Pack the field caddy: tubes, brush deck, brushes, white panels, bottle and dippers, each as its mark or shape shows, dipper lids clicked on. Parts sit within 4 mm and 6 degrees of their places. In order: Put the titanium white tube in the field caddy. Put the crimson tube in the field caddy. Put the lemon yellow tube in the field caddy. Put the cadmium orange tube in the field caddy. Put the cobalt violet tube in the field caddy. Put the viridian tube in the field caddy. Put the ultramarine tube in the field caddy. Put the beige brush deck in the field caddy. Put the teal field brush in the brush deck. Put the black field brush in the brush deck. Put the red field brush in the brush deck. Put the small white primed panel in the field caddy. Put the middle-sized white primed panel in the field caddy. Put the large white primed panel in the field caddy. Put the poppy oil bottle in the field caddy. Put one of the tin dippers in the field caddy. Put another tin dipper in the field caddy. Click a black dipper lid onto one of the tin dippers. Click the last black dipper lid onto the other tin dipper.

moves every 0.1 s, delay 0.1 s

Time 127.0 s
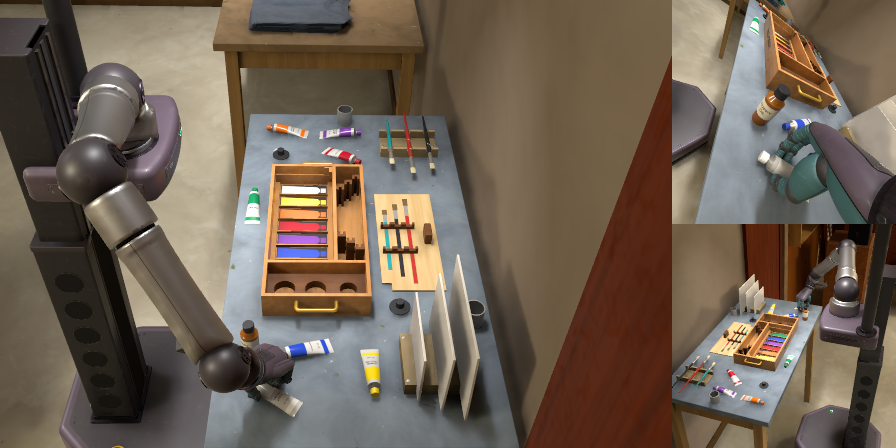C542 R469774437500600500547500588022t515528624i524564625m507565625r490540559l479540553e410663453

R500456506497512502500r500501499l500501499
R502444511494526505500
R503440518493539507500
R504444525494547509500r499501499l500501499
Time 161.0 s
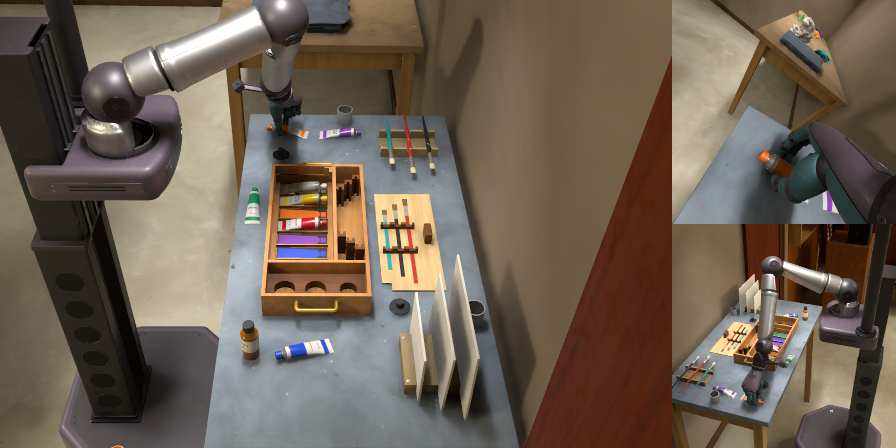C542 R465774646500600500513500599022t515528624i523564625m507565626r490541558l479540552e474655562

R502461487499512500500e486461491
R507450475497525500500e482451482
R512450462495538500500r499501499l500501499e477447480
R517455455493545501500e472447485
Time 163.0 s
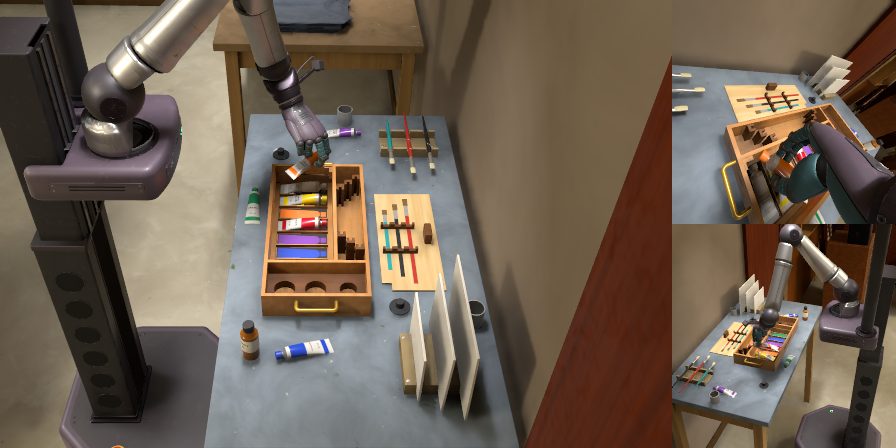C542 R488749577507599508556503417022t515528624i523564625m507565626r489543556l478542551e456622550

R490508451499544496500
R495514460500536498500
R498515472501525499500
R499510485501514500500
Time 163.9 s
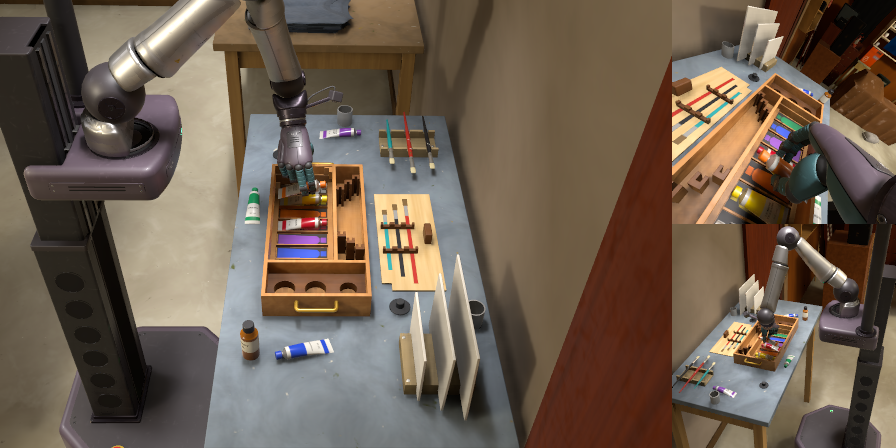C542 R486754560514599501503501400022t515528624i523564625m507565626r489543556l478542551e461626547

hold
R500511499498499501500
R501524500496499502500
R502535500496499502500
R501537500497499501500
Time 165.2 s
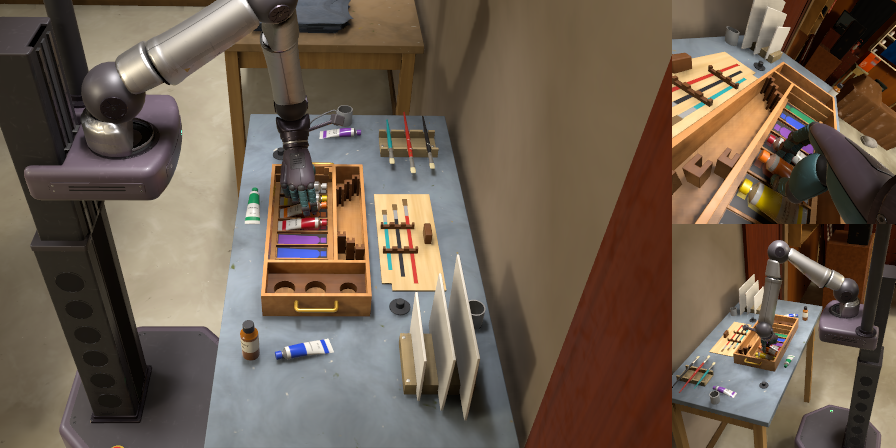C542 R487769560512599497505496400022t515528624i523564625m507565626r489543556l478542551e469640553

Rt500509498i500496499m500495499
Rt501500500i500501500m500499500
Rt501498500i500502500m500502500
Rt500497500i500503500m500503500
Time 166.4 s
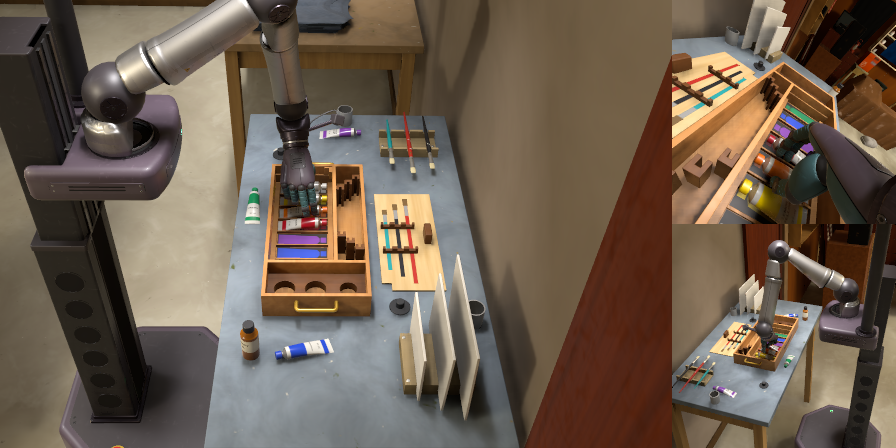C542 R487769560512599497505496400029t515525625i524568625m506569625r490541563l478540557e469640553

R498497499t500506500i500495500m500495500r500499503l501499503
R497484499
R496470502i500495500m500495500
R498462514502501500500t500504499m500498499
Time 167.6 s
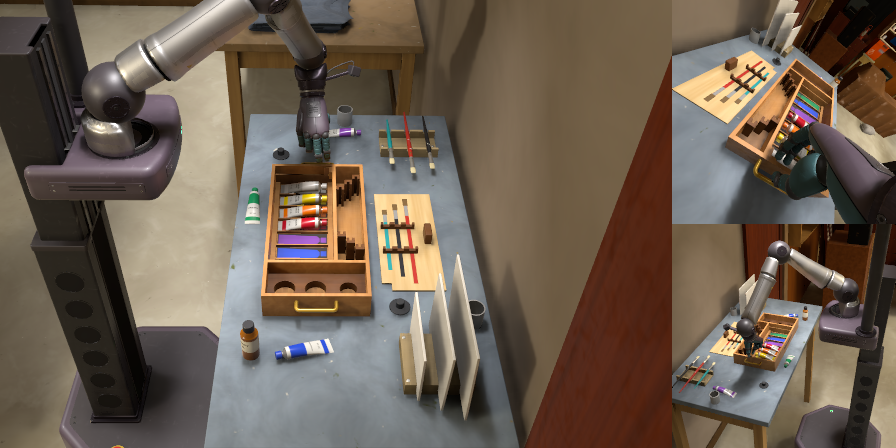C542 R495755596507599508502508400015t515532625i523562625m506563625r490540566l478539560e467638560

R520500574508501503500
R520500574508501503500
R519501573508501503500
R518508569508502503500
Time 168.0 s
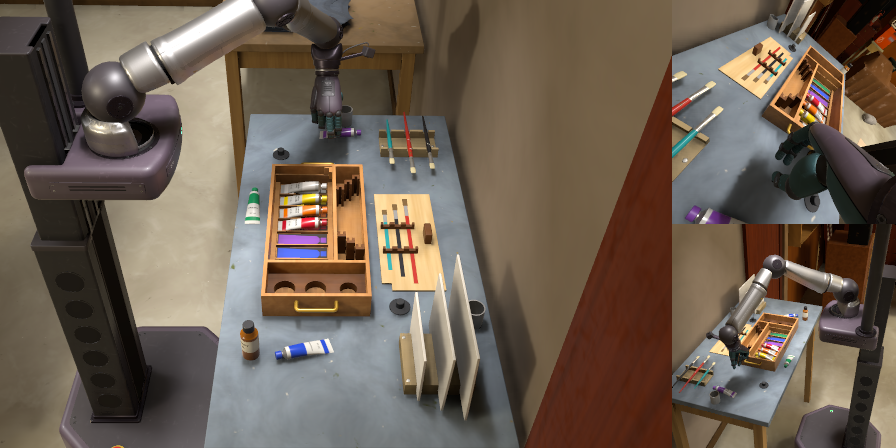C542 R501755621503599517500517401016t515532625i523562625m506563625r490540566l478539560e468650571

R516516561507501503500
R511526542505501502500
R506530522
R502523507
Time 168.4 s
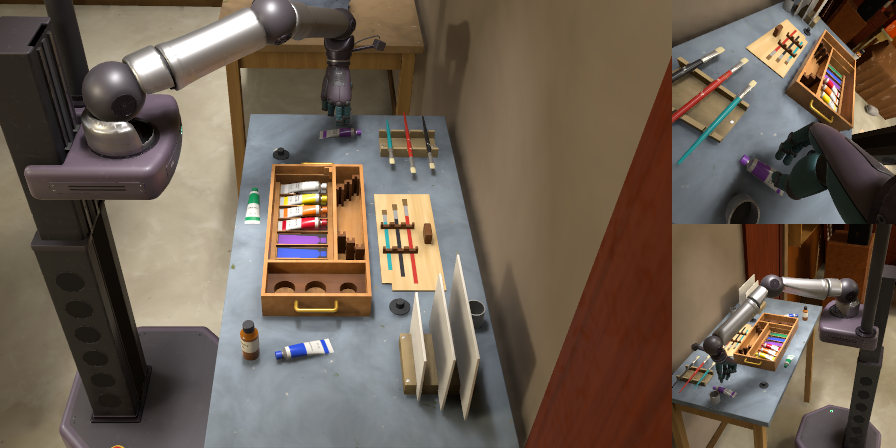C542 R506761641500597523497523403016t515532625i523562625m506563625r490540566l478539560e467666584

R500512500
hold
hold
hold
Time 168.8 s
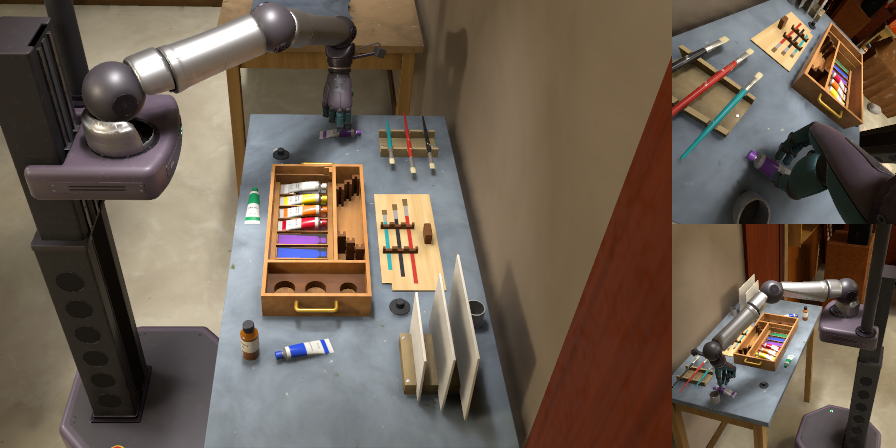C542 R507766642500597524497524403016t515532625i523562625m506563625r490540566l478539560e466672586

hold
R499499499
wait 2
R499505499
R499511498
R499513496
R499510493
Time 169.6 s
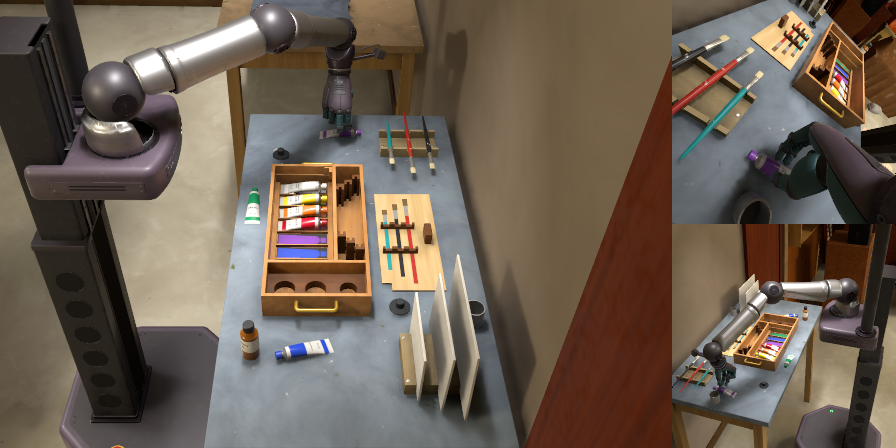C542 R507768642500597524497524403016t515532625i523562625m506563625r490540566l478539560e466673586

R499505489
R499502487
R499500489
hold
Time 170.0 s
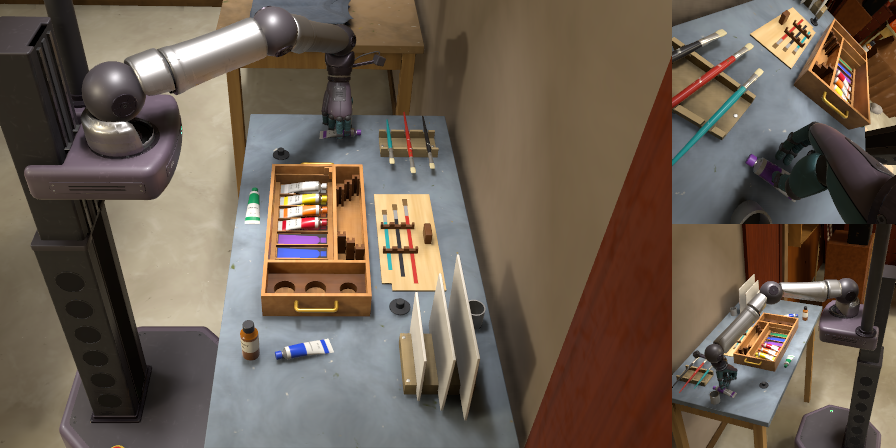C542 R507771639500597524497524403016t515531625i523562625m506563625r490540566l478539560e467673584

hold
Rt500500499
hold
hold
R499482499t500501500
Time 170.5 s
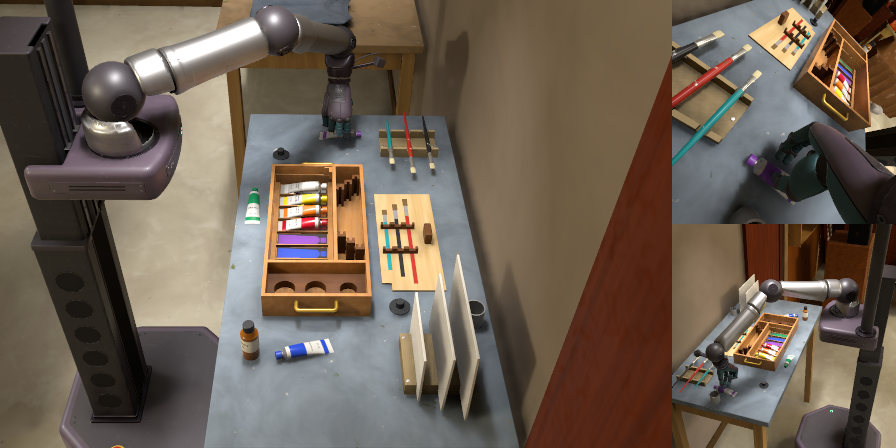C542 R507771638500597524498524403017t515530624i523562625m506563625r490540566l478539560e468672583

R499468500
R499475501
R499495500
R499507500500499500500
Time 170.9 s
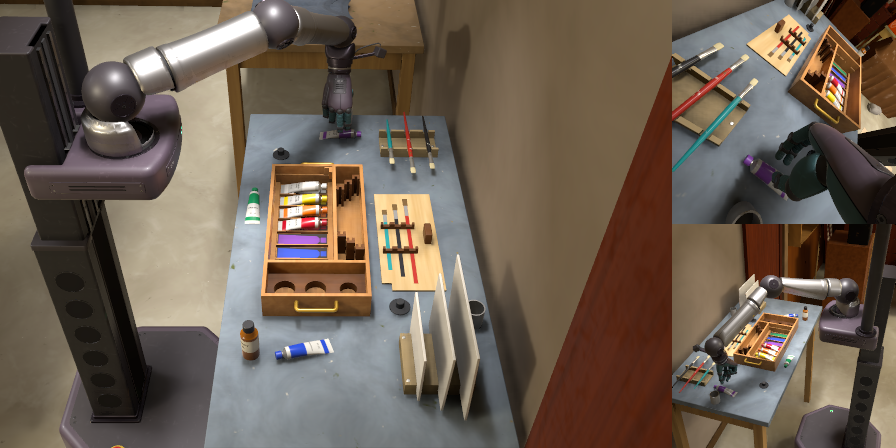C542 R507764638501597524497524403016t515531624i523562625m506563625r490540566l478539560e468668582

R499507500
hold
hold
hold
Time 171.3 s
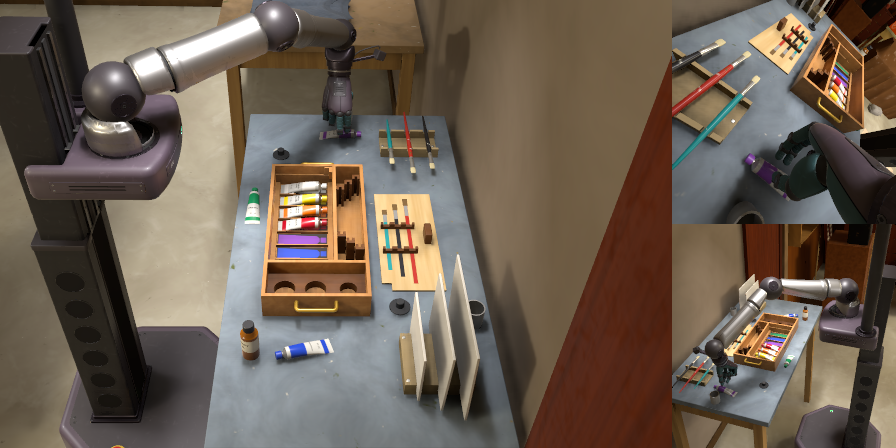C542 R507766638500597524498524403016t515531624i523562625m506563625r490540566l478539560e468669583

R499499499
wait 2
R499504503500503500500
R499509506500504500500
R499512504500504500500
R499511498
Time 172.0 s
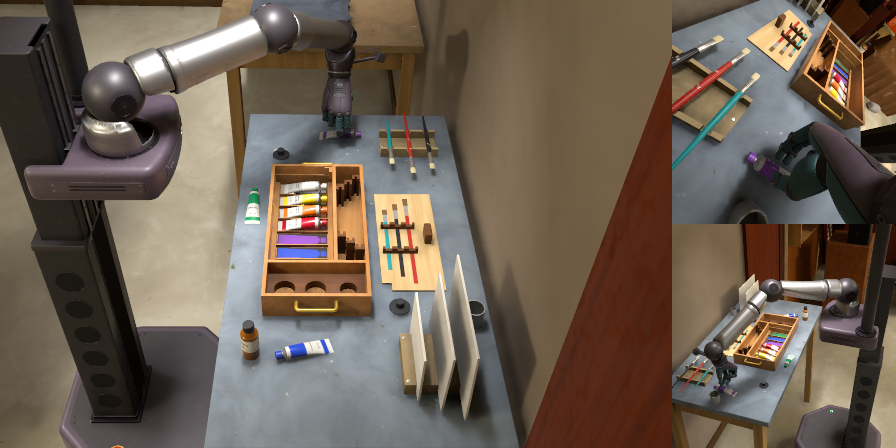C542 R507768639501597524495524403016t515531624i523562625m506563625r490540566l478539560e467671584

R499507491
R499502487
R499499489e501491494
R499499492e500494497
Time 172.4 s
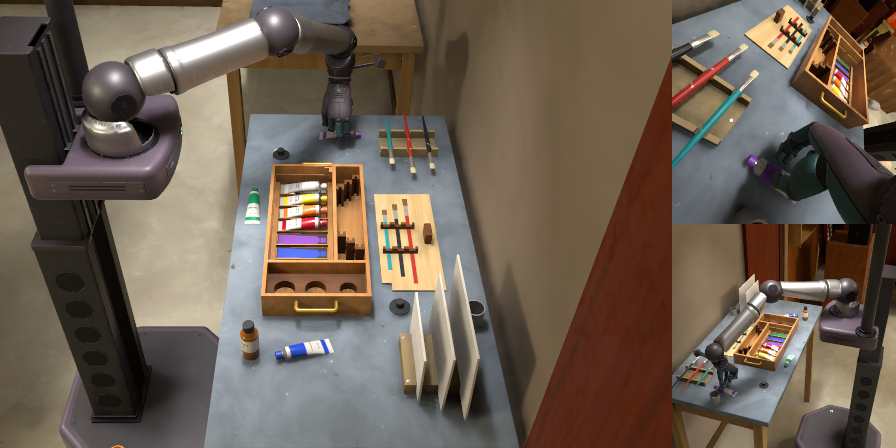C542 R507771637501597524494524403016t515531624i523562625m506563625r490540566l478539560e468673583

hold
hold
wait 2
R499486500499497499500t500494500i500506500m500506500
R499475500498491498500t500489500i500510500m500510500
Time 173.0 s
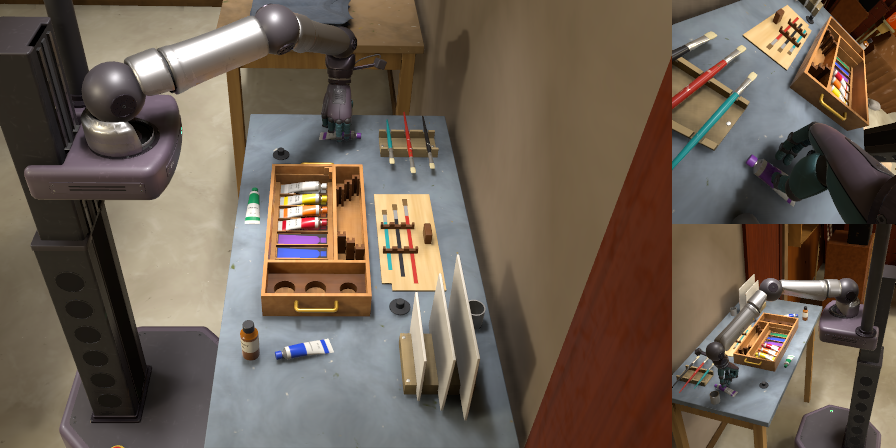C542 R507771636501597524494524403017t515531624i523562625m506563625r490540566l478539560e468671583

R500474501496478495500t500490500
R500482501494465493500t500495500
R501490502493455491500
R502493502493451491500
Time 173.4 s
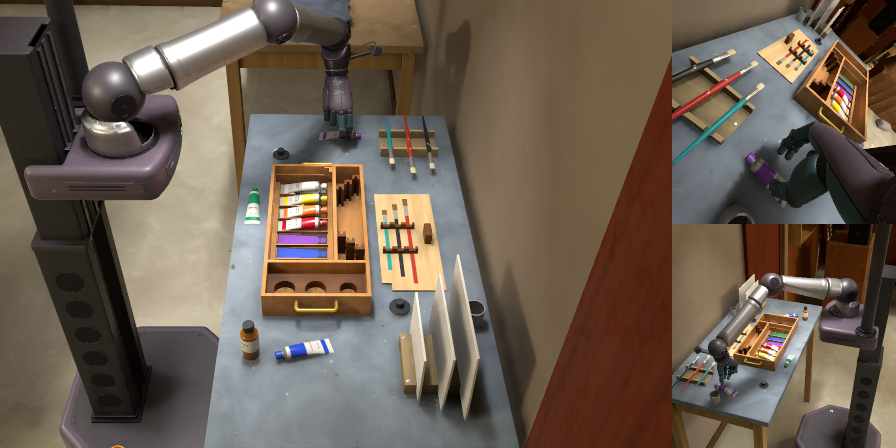C542 R507764636501598521515520403036t515521624i524572625m506572625r490540566l478539560e467664583

R501495501494449492500
R501496500494449493500
R500496500495449494500
R500496501495449494500
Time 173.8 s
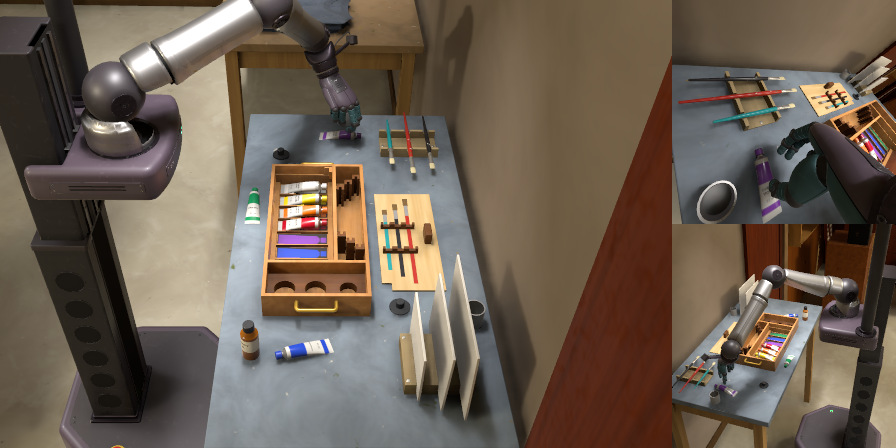C542 R508762637500599513567510427037t515521624i524572625m506572625r490540566l478539560e465655581

R500496501496448495500e497475485
R500497500496448495500e499478483
R499497500497448496500
R499497500497449497500
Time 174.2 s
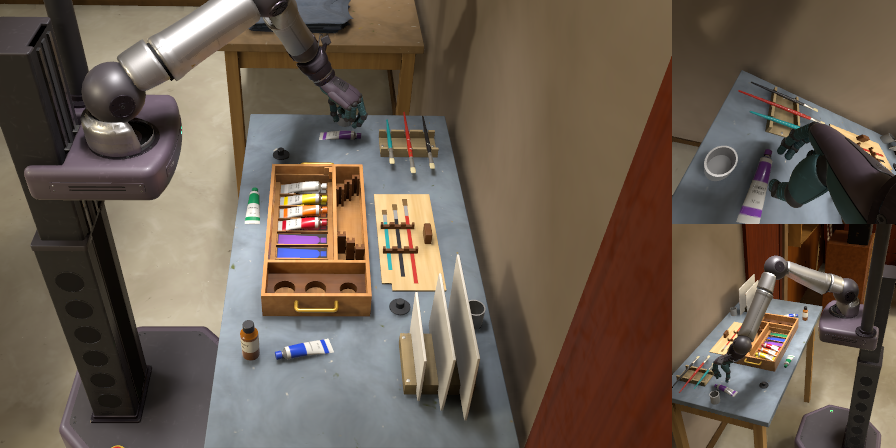C542 R508761637500600508597502477037t515521624i524572625m506572625r490540566l478539560e464647576

R499498499497449497500
R500497499498449498500
R499498500498448498500
R500497499498448499500
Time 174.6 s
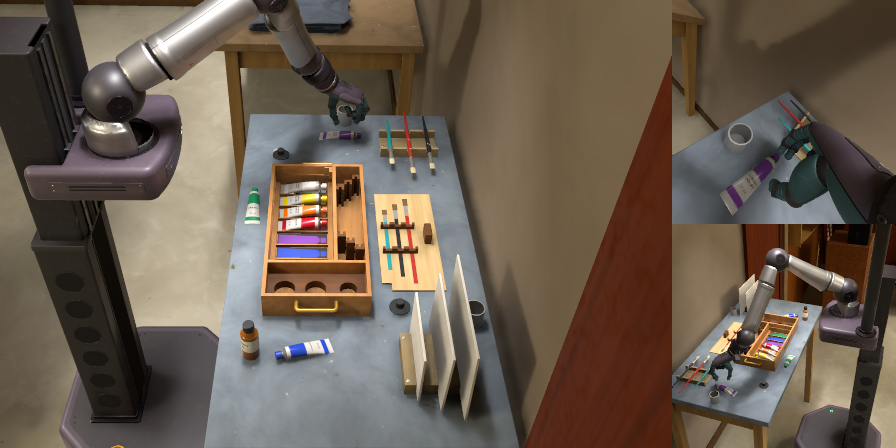C542 R508761638500600504593499536037t515521624i524572625m506572625r490540566l478539560e466642568

R499498500498448499500
R500498500499448499500
R500500501500449499500
R500505499499451500500
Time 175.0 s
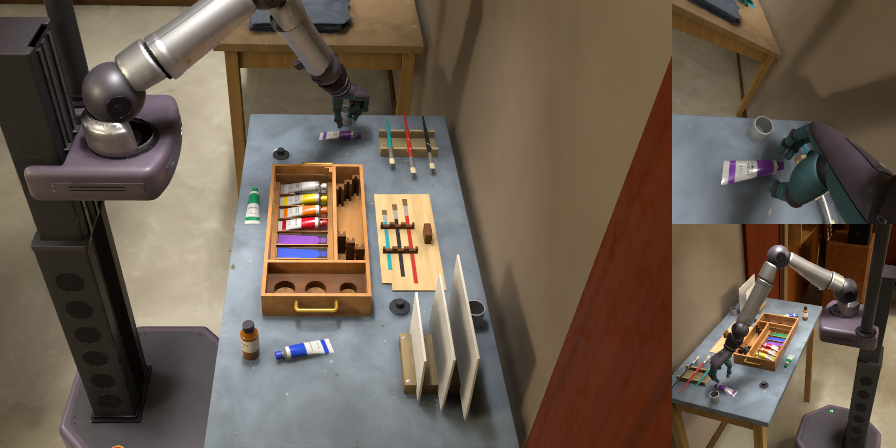C542 R509761638500600501556499583037t515521624i524572625m506572625r490540566l478539560e464640568

R499514498499461501500
R498521498499473501500
R498517498500486500500
R499509498500494500500
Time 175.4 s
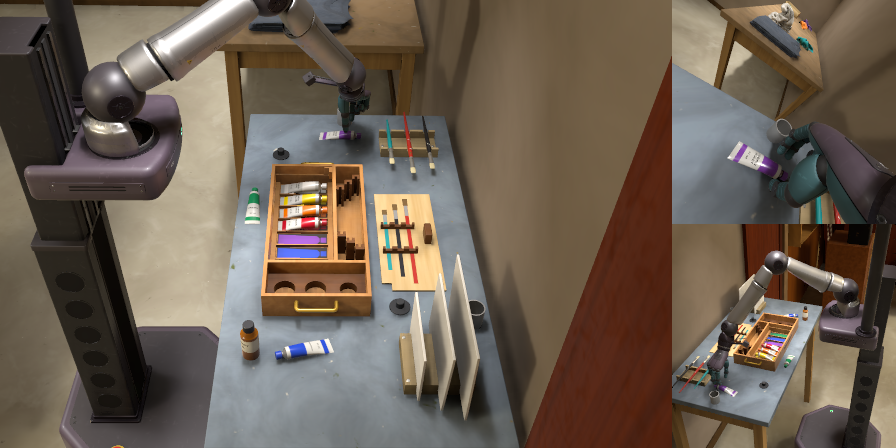C542 R509765638500600499512501599037t515521624i524572625m506572625r490540566l478539560e466646571

R499502499
hold
hold
hold
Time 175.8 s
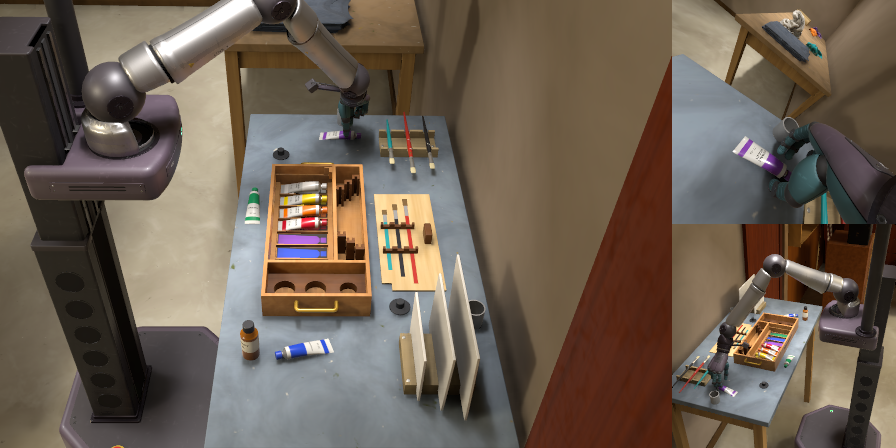C542 R509767638500600499506501600037t515521624i524572625m506572625r490540566l478539560e468649571

hold
Rt500506500i500495500m500495500
hold
Rt500501500i501500500m500499500
Rt500506499i500498500m500498499r500500499l500500499
Rt500500499i500499500m500499500r500500501l501500500
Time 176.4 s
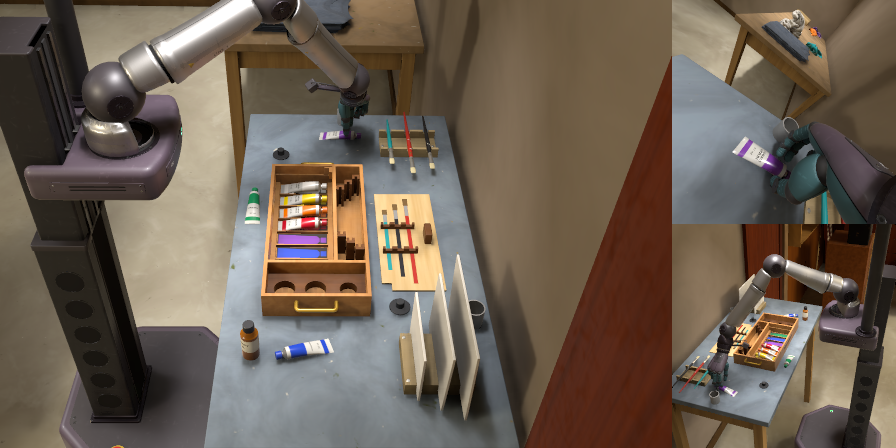C542 R509767638500600499506501600028t515525624i524569625m506568625r490540566l478539560e468649571

Rt500507498i499496499m500496499r500500499l501500499
Rt501511497i499494498m500494498r500500497l501500497
Rt501515496i499493498m500493497r500500497
Ri500494499r500500497
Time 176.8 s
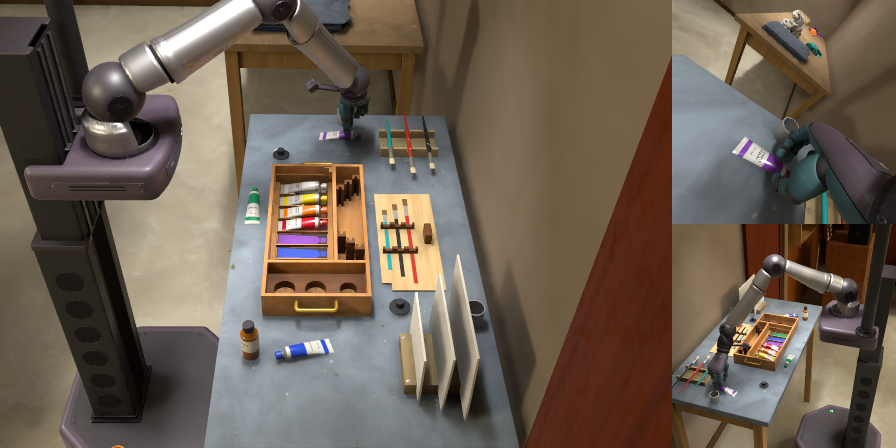C542 R509767638500600499506501600018t515532623i523565624m506565624r490540565l479539558e468649571

Rt499489503i501505502m500505502r500500502l500500502
R498497499t499491504i501501502m500502503r500500503l500500503
R495488502501502500500t499493503i500503501m500502502
R493481505501504500500t500499501i500498500m500498501
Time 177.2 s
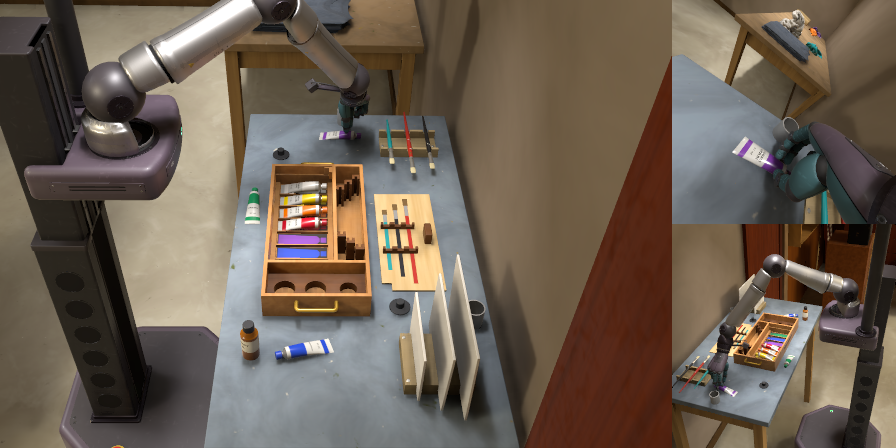C542 R509767638500600499506501600018t515532623i524565625m506565624r490540565l479539558e468649571

R492489506501505499500t500505499i500497499m500498499
R494503505t500500501i500501500m500501500
R496510502500502500500t500506499i500498500m500498499r500500499l500500499
Rt501511497i499496499m500495499r500500497l500500497
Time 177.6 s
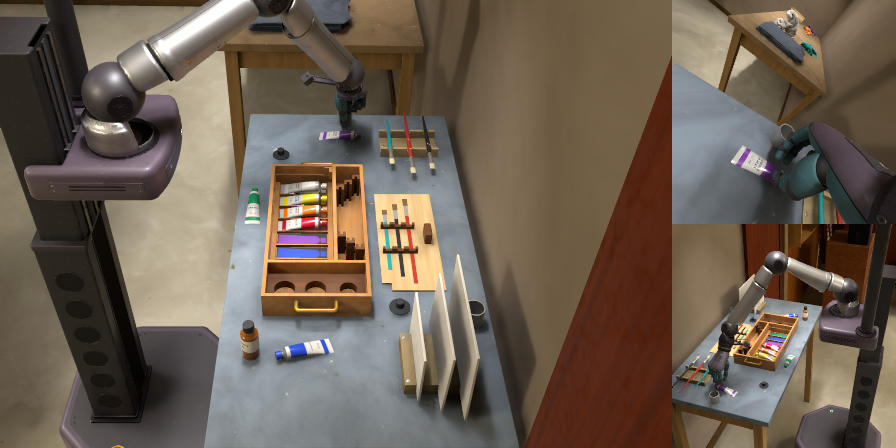C542 R507764640500600500511500599014t515534624i524562625m506563625r490540566l479539559e466645571

Rt500498500i500499500m500499500r500500501l500500501
Rm500501501r500500501l500500501
Rr500500502
hold
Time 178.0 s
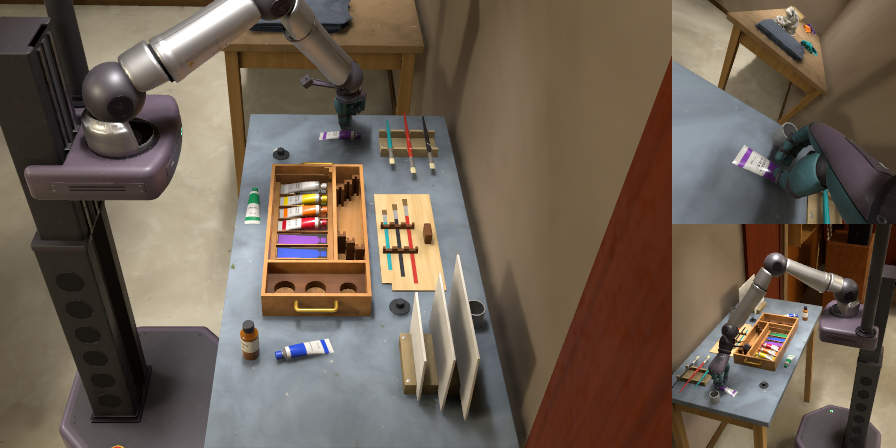C542 R507766640500600500511500599011t515535623i523561625m506561624r490540566l478539559e467647571

hold
R499505499
R499511499
R499513497
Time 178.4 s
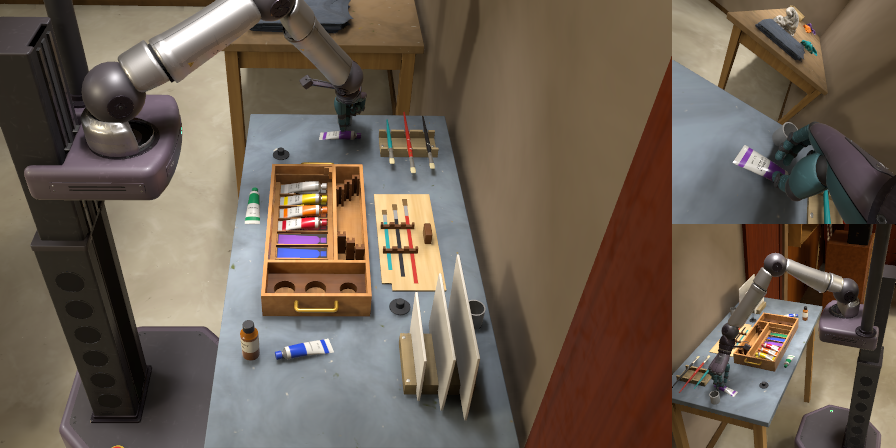C542 R507767640500600500511500599015t515532624i524562625m506562625r490540566l478539559e467647571

R499510495
R498505490
R497502487e503499493
hold
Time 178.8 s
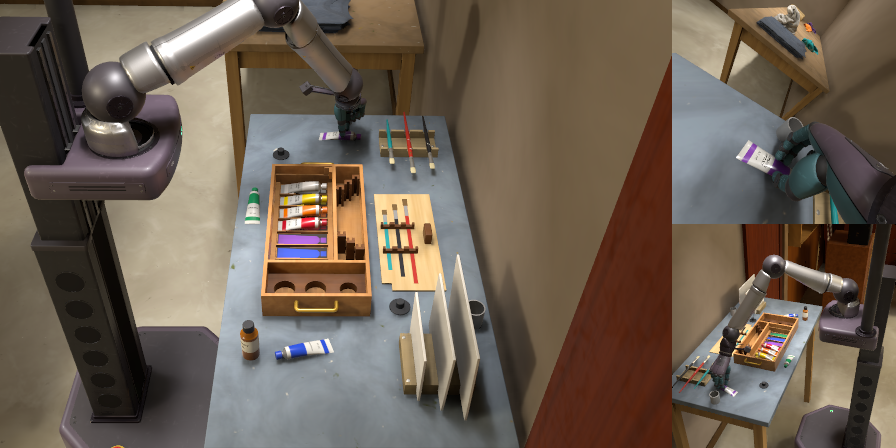C542 R506770638500600500511500599015t515532624i524562625m506562625r490540566l478539559e469650570

R498500493
hold
hold
hold
R502483499t500493500i500507500m500507500
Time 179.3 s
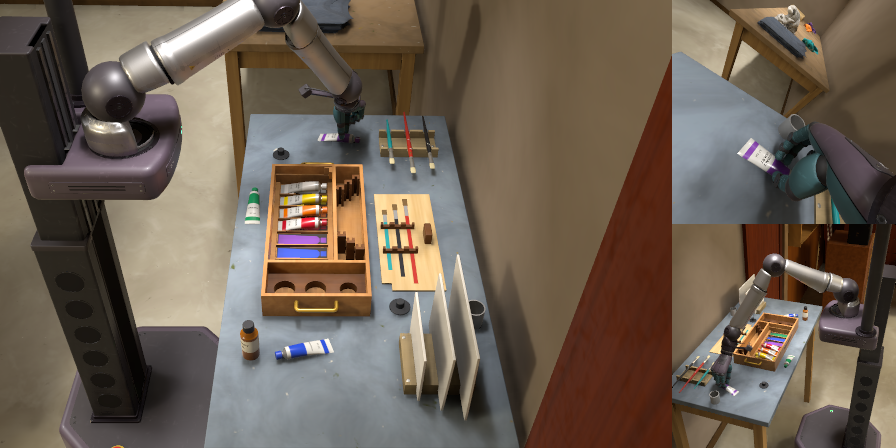C542 R506770636500600500511500599015t515532624i524562625m506563625r490540566l478539559e469649569

R504471499t500484500i500516500m500518500
R506479500m500516500
R505499500500499500500m500509500
R503510499m500501500
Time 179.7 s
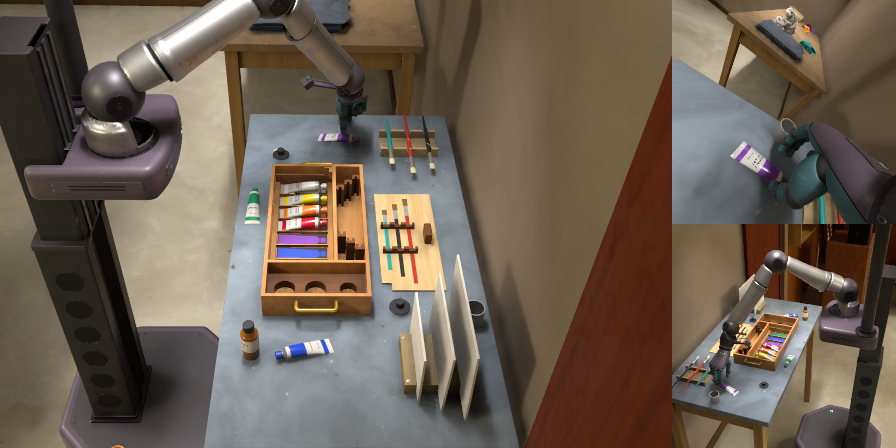C542 R508764636500600500511500599044t515518624i524576625m506578625r490540566l478539559e467645569

hold
R500503499
hold
hold
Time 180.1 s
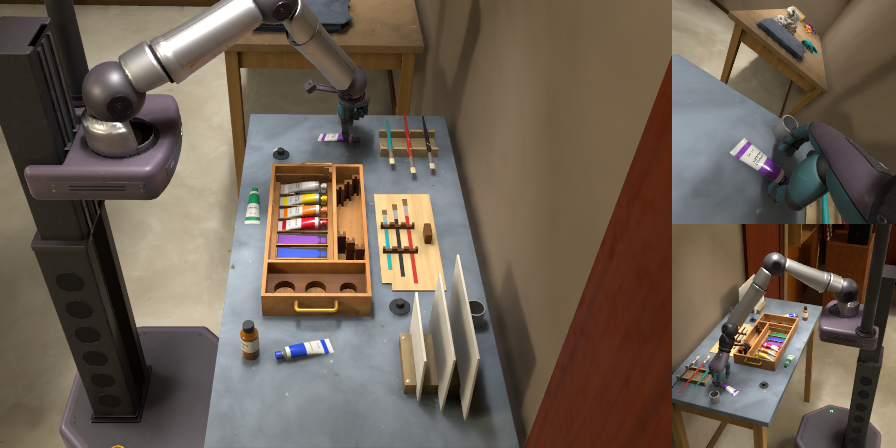C542 R509767636500600500511500599047t515516624i524578625m506578625r490540566l478539559e468648569

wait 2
R498512499500507499500t500505500i500496500m500495500
R497523499500514499500
R497522498500513500500t500505500i500496500m500495500
R498512498500508500500t500504500i500496500m500495500
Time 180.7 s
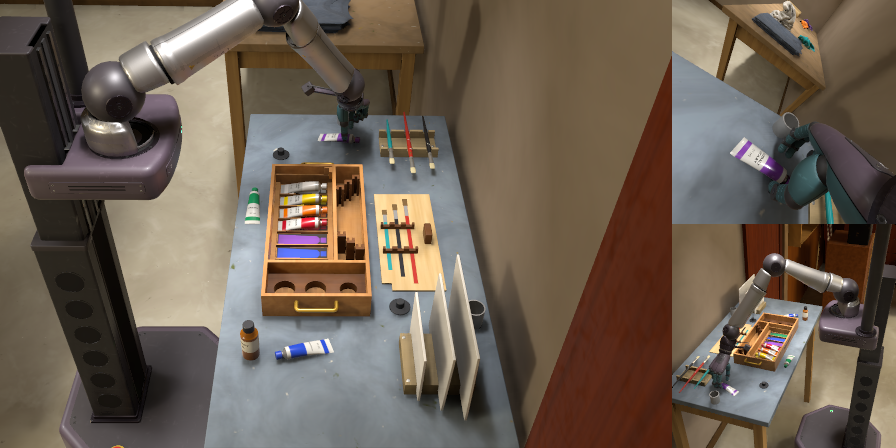C542 R508771636500600500517500599040t515519624i524575625m506574625r490540566l478539559e469650569

Rt500503500i500496500m500495500
Rt500503500m500495500
Rt500503500i500496500m500495500
Rt500503500m500495500
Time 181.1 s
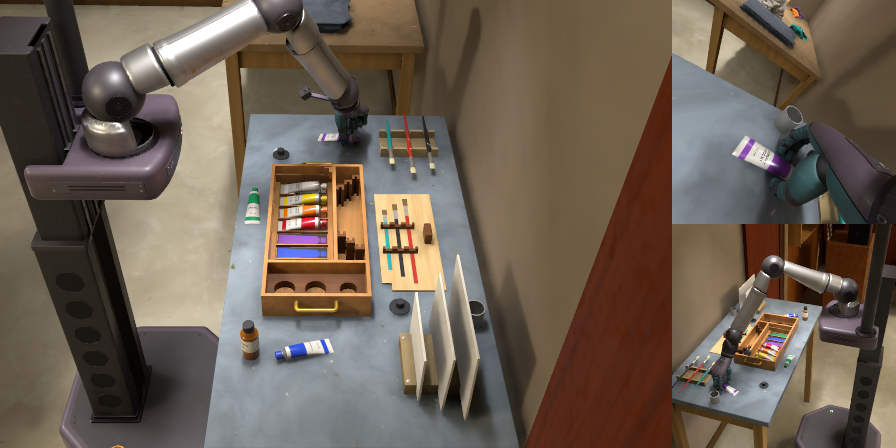C542 R508774636500600500524500597031t515523624i524570625m506569625r490540566l478539559e471652568

Rt500504500i500497500m500495500
Rt500504500i500497500m500495500
Rt500499500i500497500m500500499
Ri500496500m500501499
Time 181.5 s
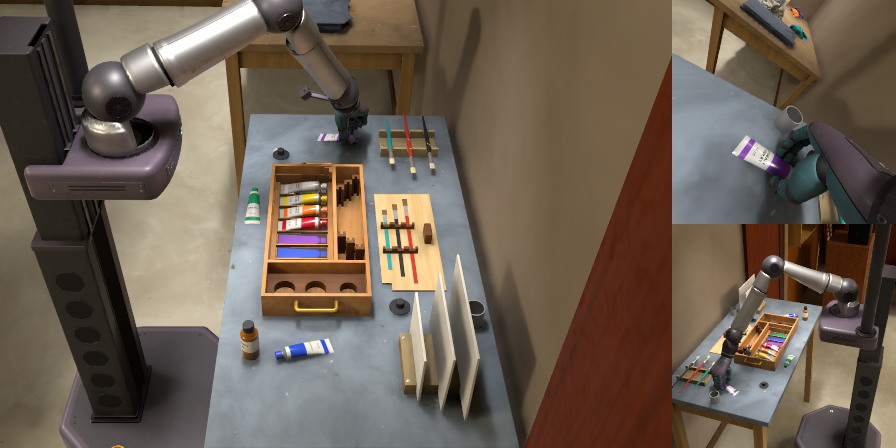C542 R508774636500600500524500597025t515525624i524567625m506564626r490540566l478539559e471652567

Rt500504499i500501500m500497499
Rt501513497i500498499m500493498r500500498l501500499
Rt501519496i499495499m500491498r500500497l501500497
Rt501518495i499493498m500491496
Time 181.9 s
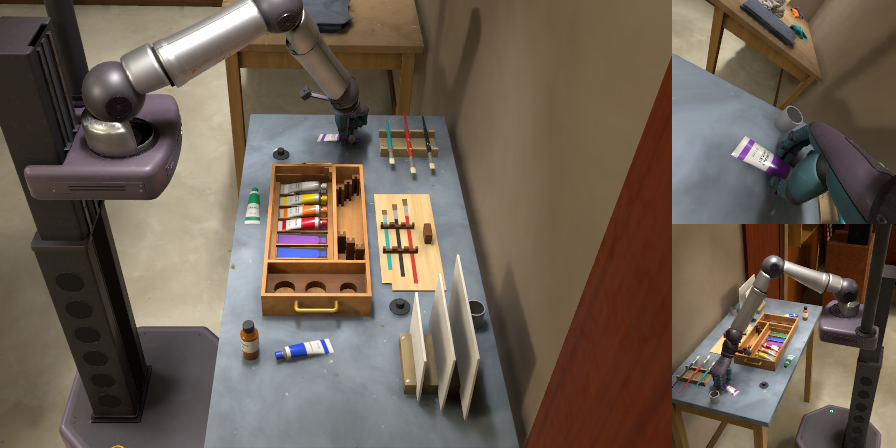C542 R508774636500600500524500597024t515526624i524566625m506564625r490540566l479539559e471652567

Rm499490496r500500497l501500497
Rr500500497l501501498
R499491498i499493498l501501498
R498474495r500500497l500500498e489478502
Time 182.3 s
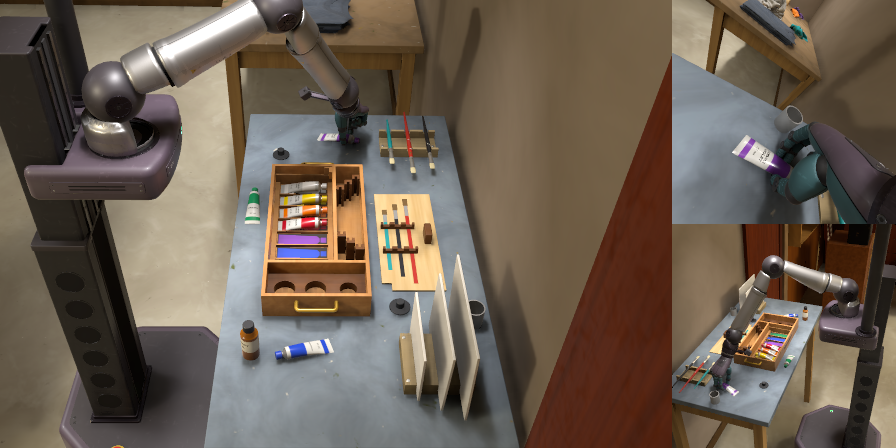C542 R508774636500600500524500597022t516527624i524566625m506563625r490540562l479539556e471652567

R496457484500499499500
R492446467500497498500t501516496r500501497l500500498
R488446449500495498500
R485453435501494498500
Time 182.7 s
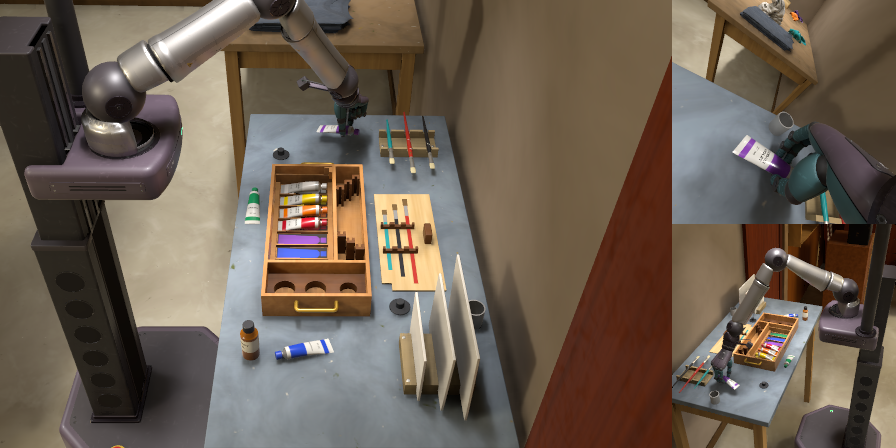C542 R507763632501600500523500597022t516527624i523566625m506563625r491540559l479539553e467641564

R482465426501493497500r499501498l500501499e485461441
R481478420501493497500
R480488418500493497500
R480495417500493497500r500502499l500501499
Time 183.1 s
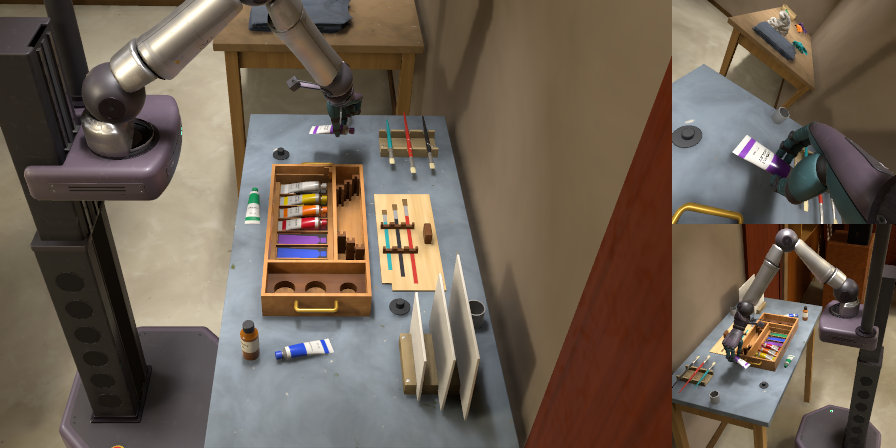C542 R503750609505600501516498599022t516527624i523566625m506563625r490541557l479541552e462627545

R480498416500492497500
R479500416500492497500e483490448
R479500416500492497500e481491454
R480500416500493497500e479492458
